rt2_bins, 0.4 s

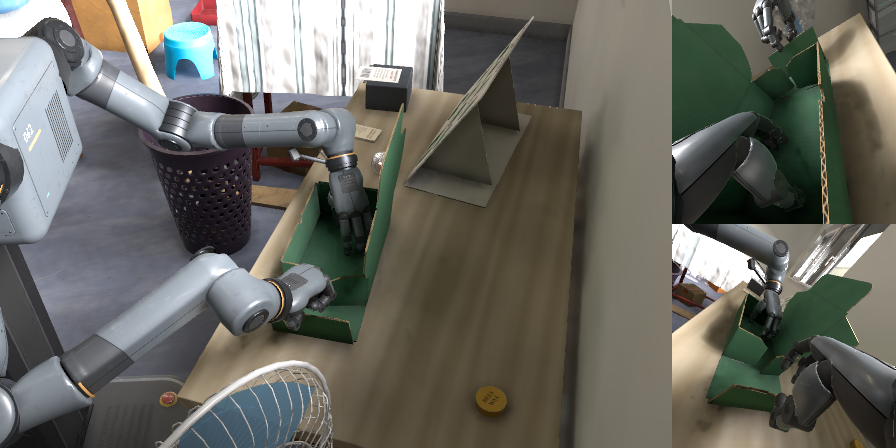R 541 -183 85, 21 22 -95, 60 74 30, 22, tips 18 24 109, 27 82 119, 6 44 88, -13 39 74. L 615 77 19, 2 0 -100, -27 96 -1, 70, tips 16 -4 124, 27 -89 125, 6 -90 125, -16 -90 121. Base. Camera 565 -964 926, 2 76 -64, 100 -4 -2

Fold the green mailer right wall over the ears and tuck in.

0 128 130 128 128 129 128 0 128 112 128 130 139 127 128 169 142 125 173 154 128 129 128 128 128 128 63 128 128 128 128 128 128 128 128 128 128 128 128 128 128 128
